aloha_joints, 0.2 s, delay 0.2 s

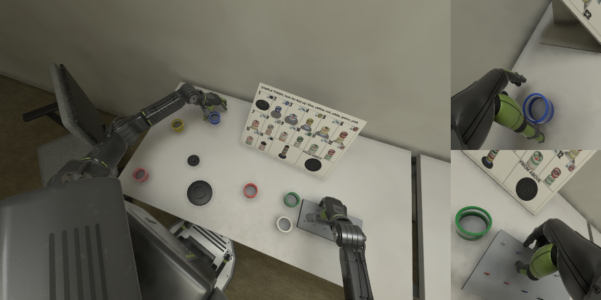R joints 30 65 -46 99 57 -45 16, 489 -350 47, -1 0 -100, 97 25 0, 18, tips 15 24 124, 15 70 125, 7 43 75, -10 40 66, -21 39 60. L joints 46 37 -42 70 54 -55 -2, 620 275 52, 0 0 -100, -94 33 0, 96, tips 15 12 123, 23 -106 124, 6 -106 125, -10 -40 66, -21 -39 60. Torso joints 460. Base. Camera 161 -123 877, 35 26 -90, 59 -81 0
[0.800, 0.641, -0.736, 1.221, 0.938, -0.964, -0.042, 1.00, 0.015, 0.012, 0.123, 0.023, -0.106, 0.124, 0.006, -0.106, 0.125, -0.010, -0.040, 0.066, -0.021, -0.039, 0.060, 0.521, 1.140, -0.802, 1.725, 0.995, -0.781, 0.285, 0.19, 0.015, 0.024, 0.124, 0.015, 0.070, 0.125, 0.007, 0.043, 0.075, -0.010, 0.040, 0.066, -0.021, 0.039, 0.060, 0.460, 0.000, 0.000, 0.000]

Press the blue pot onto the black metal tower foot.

[0.757, 0.660, -0.735, 1.274, 0.917, -0.952, -0.007, 0.81, 0.015, -0.001, 0.124, 0.024, -0.090, 0.125, 0.006, -0.093, 0.125, -0.010, -0.040, 0.067, -0.021, -0.039, 0.060, 0.521, 1.140, -0.802, 1.724, 0.995, -0.781, 0.284, 0.19, 0.015, 0.024, 0.124, 0.015, 0.070, 0.125, 0.007, 0.043, 0.075, -0.010, 0.040, 0.066, -0.021, 0.038, 0.060, 0.460, 0.000, 0.000, 0.000]
